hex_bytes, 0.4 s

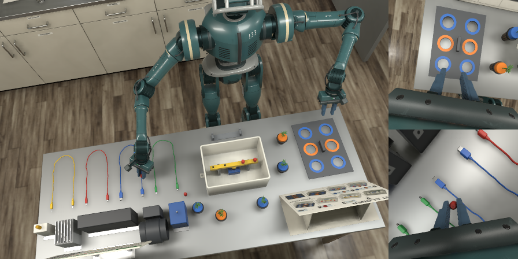R -393 1553 516, -19 93 -32, -87 -1 48, 16. L 526 1434 768, 2 94 -34, -100 -1 -7, 32. Base. Camera 1617, -7 90 44, 100 8 0

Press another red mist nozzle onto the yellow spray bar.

71C43055A84F805715FFF800800800800800800B51800800800
